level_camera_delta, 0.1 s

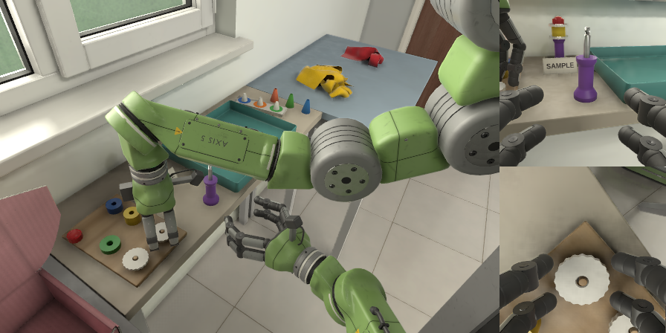R -148 519 405, 0 100 0, 34 0 -94, 46, tips 18 -31 147, 18 31 147, -18 31 147, -18 -31 147. L 19 503 430, -69 10 71, 72 0 70, 65, tips 18 41 147, 18 -40 147, -18 -40 147, -18 40 147. Base. Camera 548, 4 65 76, 100 -6 0

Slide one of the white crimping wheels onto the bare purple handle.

R500502501500500500501t500500500i500500500m500500500r500500500 L500500500500500500501t500501500i500500500m500500500r500500500 B500500500
